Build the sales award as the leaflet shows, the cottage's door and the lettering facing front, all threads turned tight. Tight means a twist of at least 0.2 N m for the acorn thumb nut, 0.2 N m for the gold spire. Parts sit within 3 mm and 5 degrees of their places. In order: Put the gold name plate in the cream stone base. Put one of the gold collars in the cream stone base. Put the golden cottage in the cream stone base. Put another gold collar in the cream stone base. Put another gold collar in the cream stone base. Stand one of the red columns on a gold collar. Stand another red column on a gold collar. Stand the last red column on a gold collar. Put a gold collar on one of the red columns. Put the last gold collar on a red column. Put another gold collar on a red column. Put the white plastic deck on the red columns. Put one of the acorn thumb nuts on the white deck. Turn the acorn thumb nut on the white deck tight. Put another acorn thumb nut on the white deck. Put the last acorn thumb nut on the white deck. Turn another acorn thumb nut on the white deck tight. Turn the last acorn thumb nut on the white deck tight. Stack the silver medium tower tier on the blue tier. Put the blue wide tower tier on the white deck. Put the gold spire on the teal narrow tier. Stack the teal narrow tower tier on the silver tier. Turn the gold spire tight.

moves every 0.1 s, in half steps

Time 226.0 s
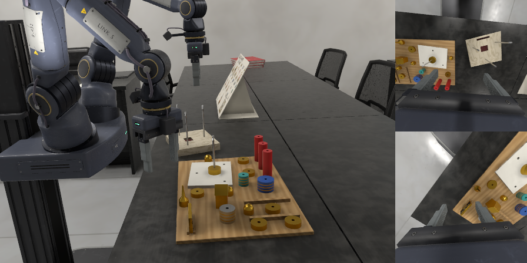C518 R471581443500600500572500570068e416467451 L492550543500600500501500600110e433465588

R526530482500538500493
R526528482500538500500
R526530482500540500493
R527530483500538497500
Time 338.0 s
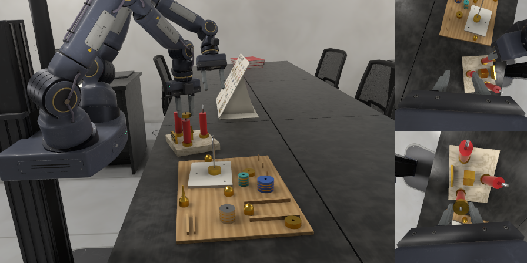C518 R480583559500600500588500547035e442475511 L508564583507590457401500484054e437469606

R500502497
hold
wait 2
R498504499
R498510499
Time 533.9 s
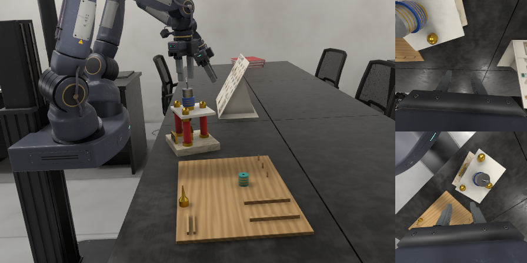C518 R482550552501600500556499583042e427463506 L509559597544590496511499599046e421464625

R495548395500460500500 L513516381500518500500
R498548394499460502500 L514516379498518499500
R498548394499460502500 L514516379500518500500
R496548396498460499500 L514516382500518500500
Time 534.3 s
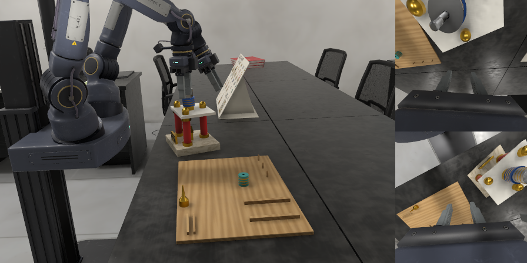C518 R482560531500600500530500595042e425462495 L513563573543590491523499597046e432466615

R495548395498460499500 L513516381500518500500
R495548395500458500500 L514516382498518499500
R496548396500460500500 L513516383498518499500
R498548397500460500500 L513516383498518499500
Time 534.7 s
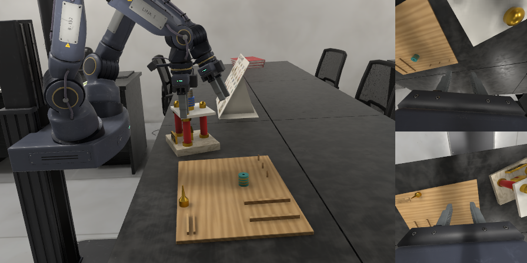C518 R482569512500600501505499600042e424463486 L515566552541590486534499594046e441470603

R496548396498460499500 L513516381500518500500
R498546397498460499500 L513516383500518500500
R496546396498458499500 L514516382500518500500
R495548398500458500500 L513514383498518499500
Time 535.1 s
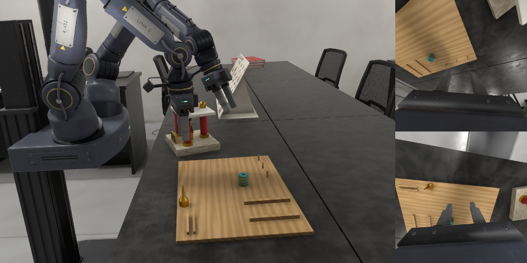C518 R482581487500600500473500596042e426466479 L519571524539590480547499588046e450478589

R495548398499460502500 L513514383498518499500
R497546399498460499500 L513516386498516499500
R498546397498458499500 L513518383498518499500
R498544404498462499500 L513518386498518499500
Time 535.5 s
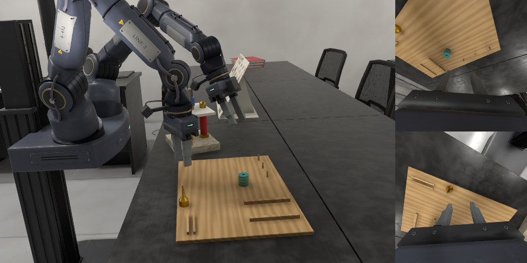C518 R481591466500600501447500585042e430471470 L522574499536590475558500582046e456490574

R498538424498470499500 L512530392500516500500
R498528449498478499500 L511550407500514500500
R498514476 L506578440
L503596472498504499500e517574473
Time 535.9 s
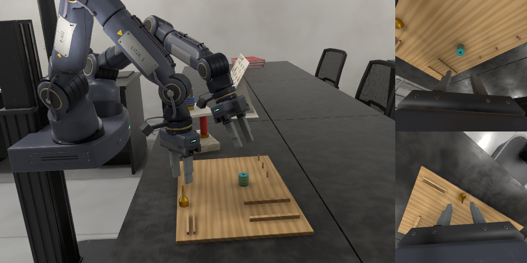C518 R481596456500600500436500577042e433476465 L524587482533590473564500577046e460508560

R499498502 L502588494
L502562501
L500534503500500497500
hold
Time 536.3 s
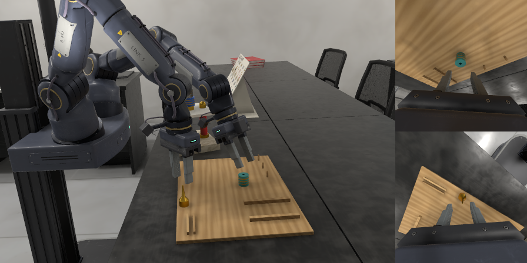C518 R481596456501600500437500577042e433476465 L525599482534590472565499576046e462517557

hold
hold
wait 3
R499498504 L498498503
L498496506
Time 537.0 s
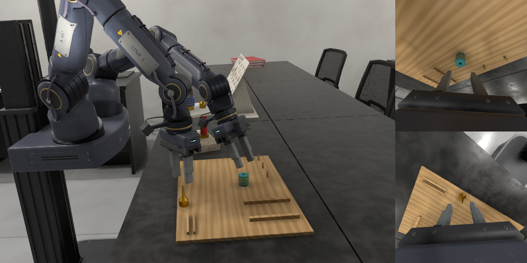C518 R481596457500600500437500577042e433476465 L525599482534590472564499576046e462516558

R499498504
hold
hold
R498518503 L496514502
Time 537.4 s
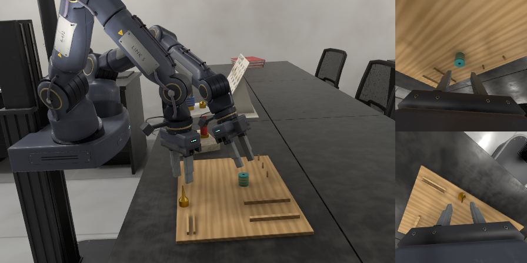C518 R482596457501600500437500577042e433476465 L525599483534590472564499576046e462516558

R496542502 L494528501
R496562502 L493544503499502502500
R496566502 L494546501
R496562502 L493544503
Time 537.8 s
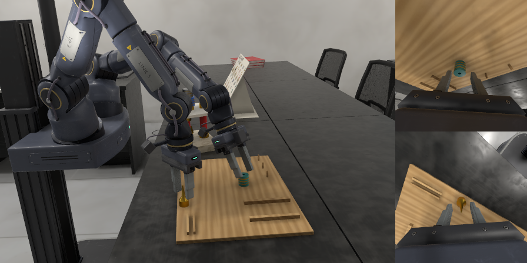C518 R481609457500600500437500577042e440482463 L524608483533590472565500576046e463520557

R496550502500500500500 L497532500
R499526502 L499516502
L499506502
R499498502
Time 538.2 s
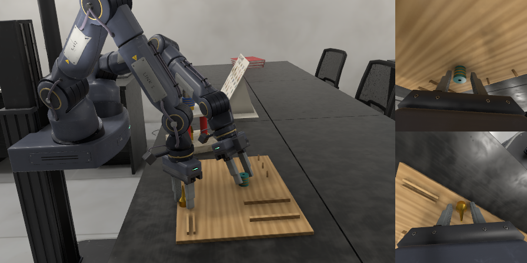C518 R481614457500600500437500577042e445486462 L524612483533590472565500576046e463523556

R498498503500498500493 L496498502498500499493
hold
hold
hold
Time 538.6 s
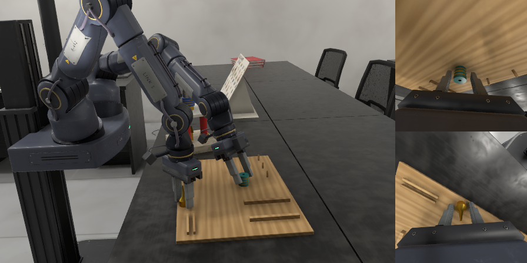C518 R481614457500600500436500577035e445486462 L524612483533590471565500576042e463523556

R497498500500500500493
L499498502500500500493
R499498502500502500493
L499498502500500500493
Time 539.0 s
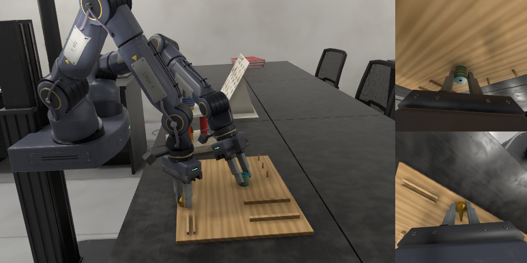C518 R481614457500600500436500577025e445486462 L524612482533590471565500576029e463523556

R499498502500500500493
L498498503500500500493
hold
hold
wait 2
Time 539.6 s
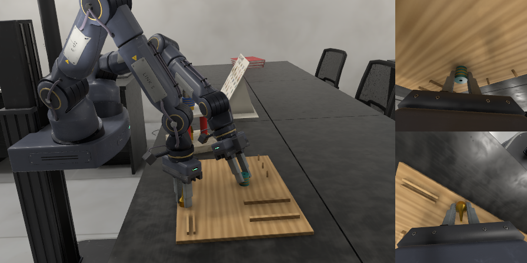C518 R481614457500600500436500577024e445486462 L524612483533590471565500576028e463523556

L495478506500496500500
L492458514500492500500
L483440534500482500500
L472438559500470500500
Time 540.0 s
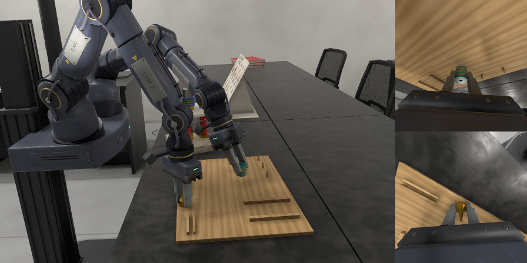C518 R481614457500600500436499577024e445486462 L522603487536590474558500581028e462515558

L467434573500462500500
R498494503 L465432576500460500500
R498476506498498499500 L466432574502460501500
R499452514498492499500 L466434574502462501500
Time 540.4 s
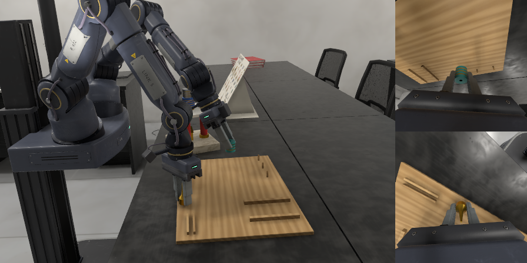C518 R481613457500600500436500577024e444485462 L516592500541590483537500593028e452494561

R500428534500480500500 L463434575500460500500
R500412554500468500500 L463432575500460500500
R499406566500460500500 L464432573502460501500
R499404569500458500500 L465432576502462501500
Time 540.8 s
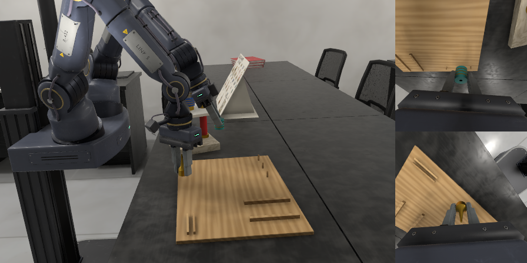C518 R481594468500600500420500560024e434475467 L508577517544590497506500600028e440480566

R501406567500460500500 L463434575500462500500
R499406566500460500500 L463434575501460498500
R499406566500460500500 L464434573501460498500e456460537
R499404569502458501500 L463434575502460501500
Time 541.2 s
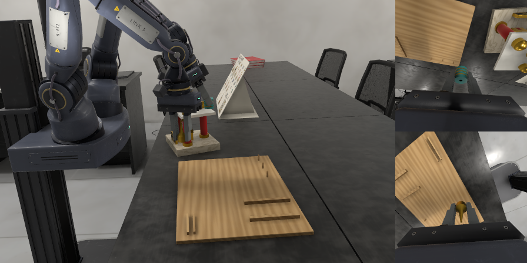C518 R481575482501600500406501534024e422467471 L501563532544590509479501598028e429470573

R499404569502460501500 L463434575502462501500
R499406566500460500500 L463436572500462500500
R499404566500460500500 L460434572500462500500
R499410566500462500500 L462434573500462500500
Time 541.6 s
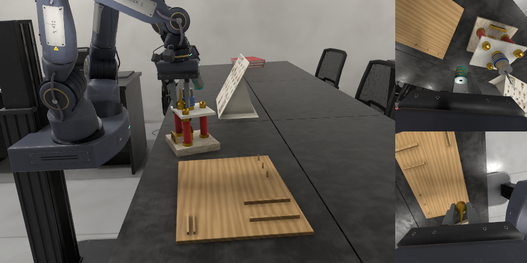C518 R481556495500600500400500506024e414464474 L493550546539590520454501589028e420463583

R500428554500468500500 L462434573502462501500
R499448539500476500500 L463434572502460501500
R499470522 L463436572500460500500
R499488509500496500500 L465446566500464500500
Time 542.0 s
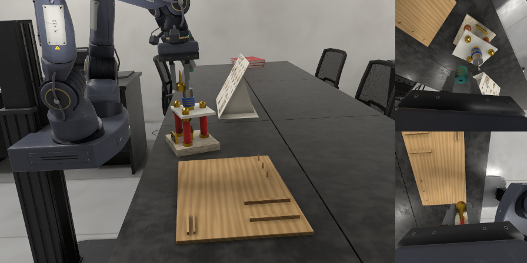C518 R481546502500600500400500492024e412463475 L486537561532590529431501573028e413459592

L474482546502476501500
L488516523
L496522505
L497510500
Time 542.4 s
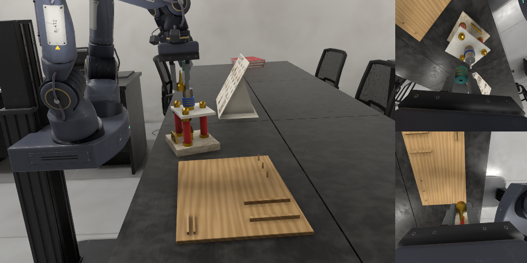C518 R481547502500600500400500492024e412463475 L483539565529590533426500567028e411459595

L497500500498500499500
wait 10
L497500500
hold
hold
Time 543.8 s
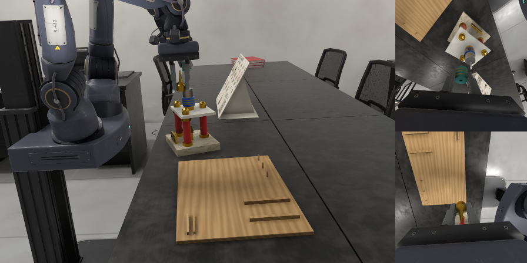C518 R481547502500600500400500492024e412463475 L483539565529590532426500567028e411459595

hold
L497506518
L496512536
L496518556501500498500
L495520561
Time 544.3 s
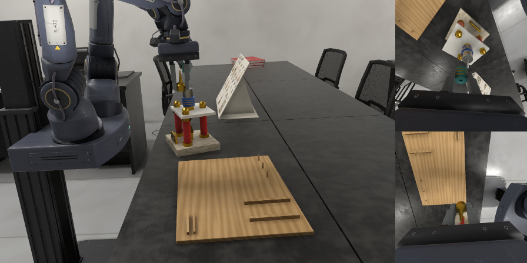C518 R481547502500600500400500492024e412463475 L483541569530590532426500567028e410458599

L497526545
L498526520
L498524503
L497522500
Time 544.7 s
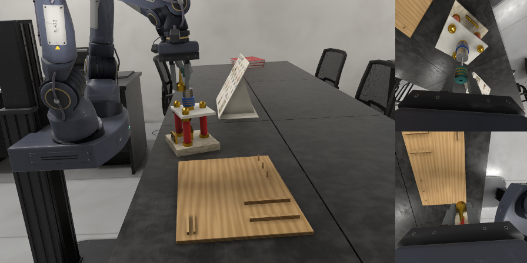C518 R481547502500600500400500492024e412463475 L483547577530590533426500567028e410458600

L497520500
L498520503
L499518502
L499518502
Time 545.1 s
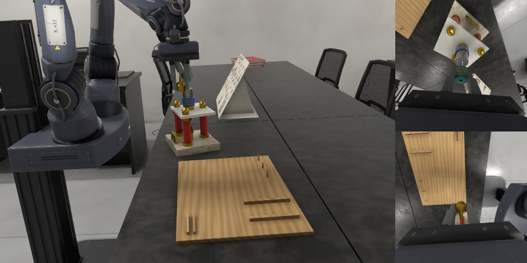C518 R481547502500600500400500492024e412463475 L483551577530590533426500567028e412458599

L497512500
hold
hold
hold
L497506500
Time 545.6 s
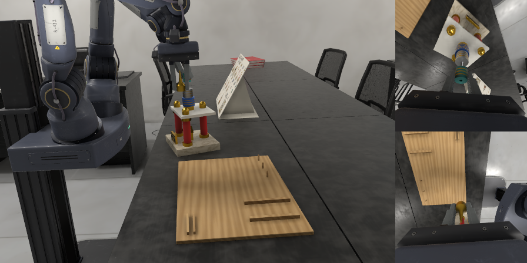C518 R481547502500600500400500492024e412463475 L483551577531589533426500567028e412458598

L497502500
hold
L496502499
hold
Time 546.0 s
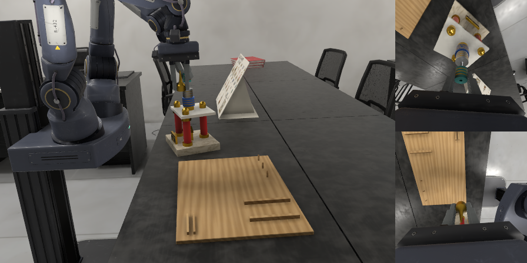C518 R481547502500600500400500492024e412463475 L483551577530590533426500567028e412458599

L495502496
L497500498
L497500500
L497504500500500500500
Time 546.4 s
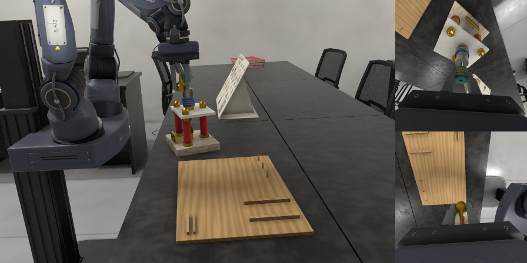C518 R481547502500600500400500492024e412463475 L483552576530589533426500567028e412458598

L499506502
hold
hold
hold
L498510503
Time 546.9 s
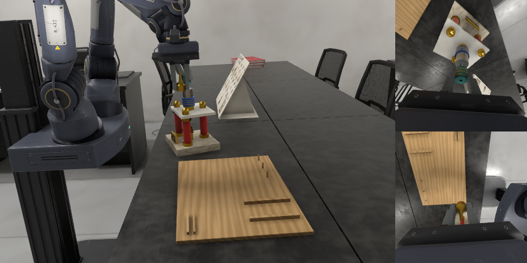C518 R481547502500600500400500492024e412463475 L483552576530590533426500567028e412459598

L499524502
L499528502
L497520500500500500514
L496512502
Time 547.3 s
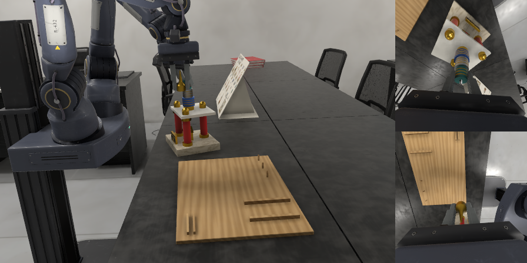C518 R481547502500600500400500492024e412463475 L483557577530589533426500567028e414459595

hold
hold
hold
hold
hold
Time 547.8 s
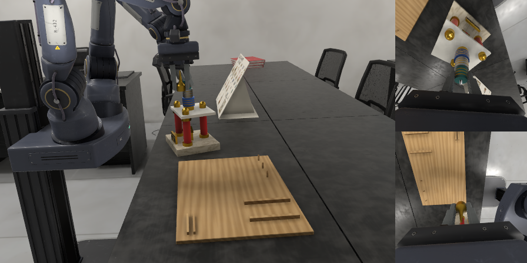C518 R481547502500600500400500492024e412463475 L482558577530589533426500567035e414459595

hold
R498496503 L499494502
R498496520500496500500 L497478500
R497494542500492500500 L497458500
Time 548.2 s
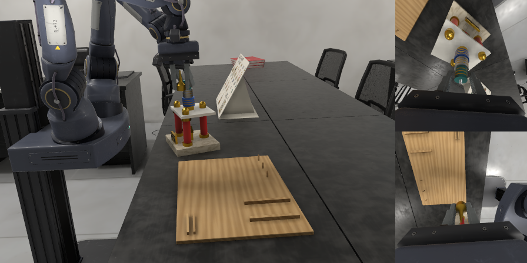C518 R481546503500600500400500491024e412463475 L483556577530589533426500567042e413459596

R496490571500486500500 L497432508
R493488594500480500500 L494414518
R492486606500478500500 L485426548
R491486607500478500500 L475452578
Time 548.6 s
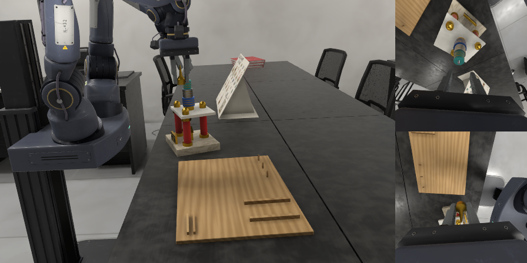C518 R481545517500600500402500480024e418464478 L482543579530590533426500567042e408458606

R493486609500478500500 L469476596
R493486611500478500500 L466486604
R494486607500478500500 L466494604
R494486607502478501500 L468494603
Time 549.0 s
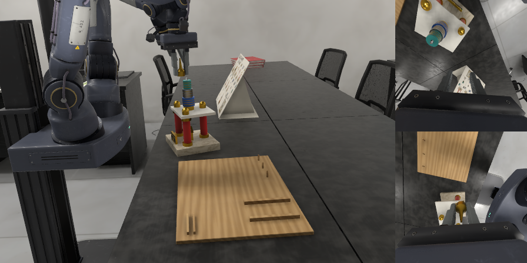C518 R479542542500600499407499464024e428465486 L475538601530590533426500567042e399460627

R494488604502478501500 L467494600
R494488607501478498500 L468494603
R492488606501478498500 L467494600e450550590
R492486606501478498500 L468494595e450554582
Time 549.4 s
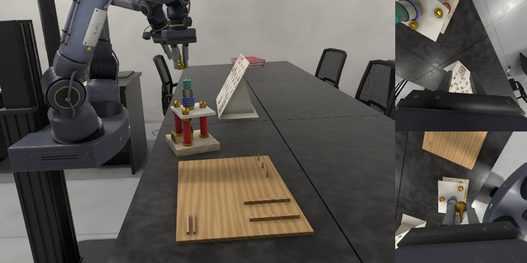C518 R478539564500600499414500449024e438468499 L469537622530590533426500567042e388469646

R493490601500480500500 L475494576
R494498590500482500500 L481496553
R496516556500488500500 L488496526
R496528522
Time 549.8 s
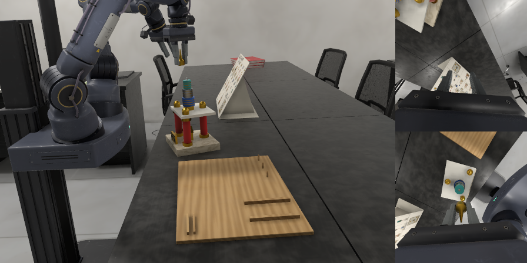C518 R477540583499600499421499439024e444472513 L465537635530590533426500567042e381476656

R497522500
hold
R498500499
hold
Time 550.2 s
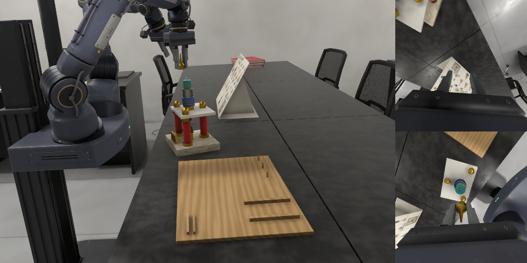C518 R477543583500600499421499439024e445473513 L465537634530590533426500567042e381476656

hold
R498498496
hold
hold
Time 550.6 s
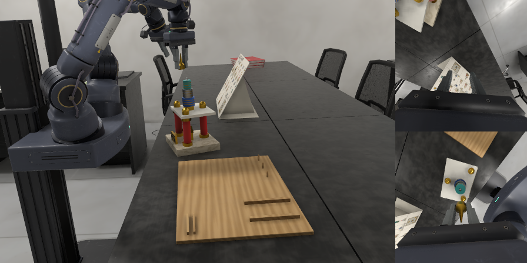C518 R477543583500600499421499439024e445473513 L465537634530590533426500567042e381476656

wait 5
R496500495 L498498496
hold
hold
hold
R500498497
hold
hold
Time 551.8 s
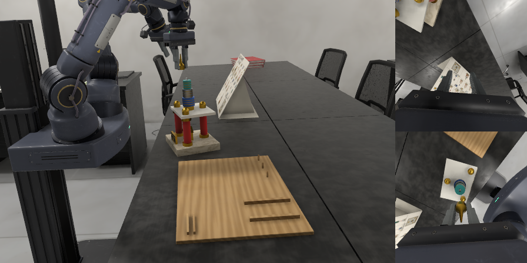C518 R477543582500600499421499439024e444473513 L465537634530590533426500567042e381476655

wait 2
R510506483
R521514468
R523522465503500500500
R517526473
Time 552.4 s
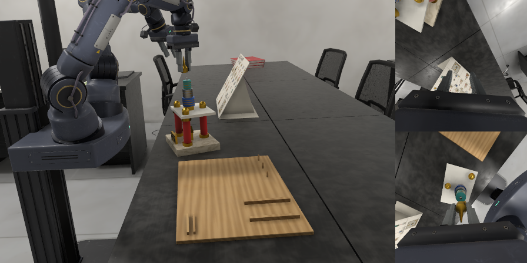C518 R481546578499600500421499439024e445473510 L465537634530590533426500567042e381476655

R509524484
R502520494
R500516497
R498514496
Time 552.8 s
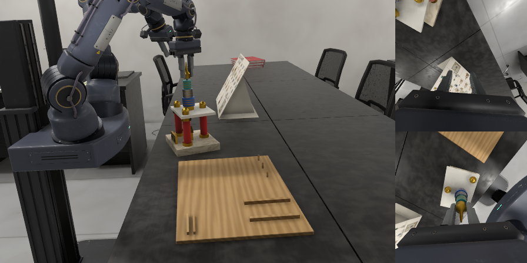C518 R482551576500600500421500439024e447474509 L465537634530590533426500567042e381476655

R497510498
L500498497
hold
hold
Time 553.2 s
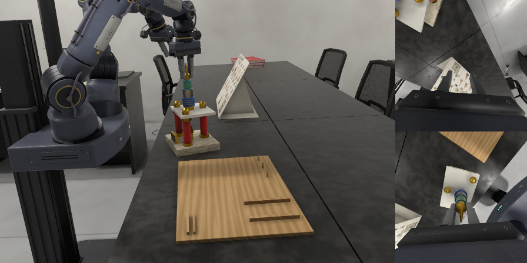C518 R482551576500600500421500439024e447474509 L465536634530590533426500567042e381476655

hold
hold
R500504497500542500490
R500504497500586500500
R500504497500608500500
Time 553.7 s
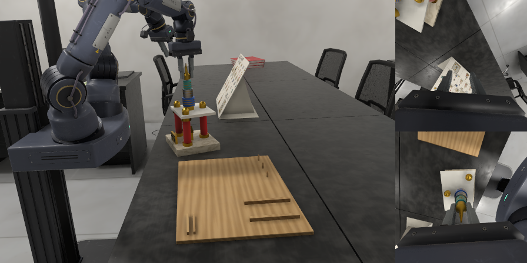C518 R482551576500600500404500472024e445473510 L465536634530590533426500567042e381476655

R500504497500610500500
R500504497500608500500
R500504497500610500500
R500504497500610500500
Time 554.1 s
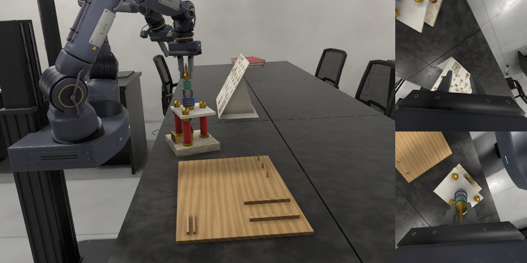C518 R482551576500600500407500537024e441470513 L465536634530590533426500567042e381476655

R500504497500612500500
R500504497500608500500
R500504497500610500500
R500504497500610500500
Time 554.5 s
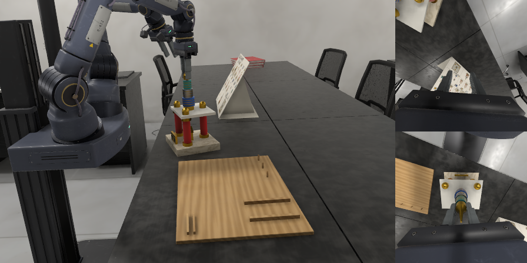C518 R482551576500600500468500595024e436468517 L465536634530590533426500567042e381476655

R500504497500612500500
R500504497500610500500
R500504497500610500500
R500504497500610500500
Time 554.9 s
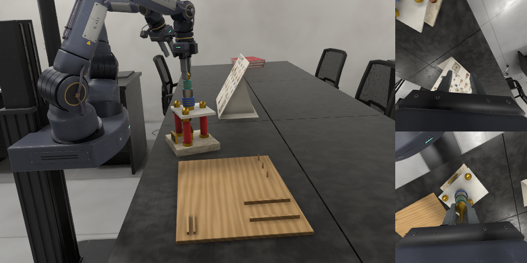C518 R482551576500600500543500590024e432467521 L465536634530590533426500567042e381476655

R500504497500610500500
R500504497500610500500
R500504497500610500500
R500504497500612500500
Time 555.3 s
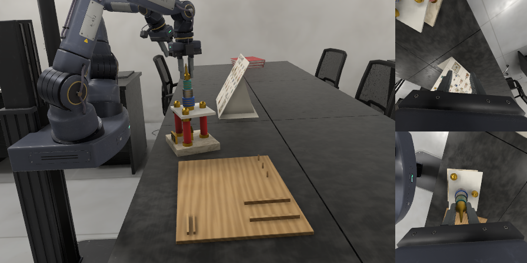C518 R482551576500600500594500535024e427466526 L465536634530590533426500567042e381476655

R500504497500604500510
R500504497500568500509
R500504497500530500500
R500502497500508500500
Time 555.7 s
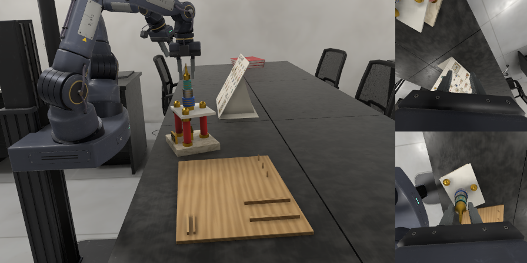C518 R482552576500600500600500495033e425466530 L465537634530590533426500567042e381476655

R497498498
hold
hold
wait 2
R498498499500456500500
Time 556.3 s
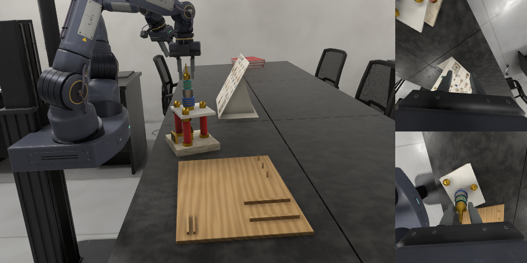C518 R482552576500600500600500495033e425466530 L465536634530590533426500567042e381476655

R498498499500412500500
R498498496500390500500
R498498496500390500500
R497498498500388500500 L497498498
